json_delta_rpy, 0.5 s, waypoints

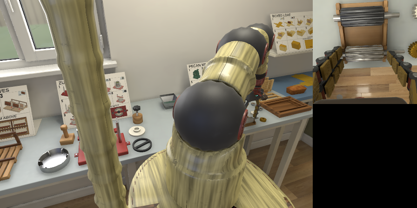R 594 -570 54, 0 -1 -100, 8 -100 1, 84. Base. Camera -240 148 690, 86 -17 -48, -22 -98 -4

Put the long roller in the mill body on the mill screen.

{"arm": {"position": {"x": -0.1, "y": 0.0, "z": 0.2}, "rotation": {"roll": -0.1, "pitch": -0.1, "yaw": 0.0}, "grip": 0.48}}
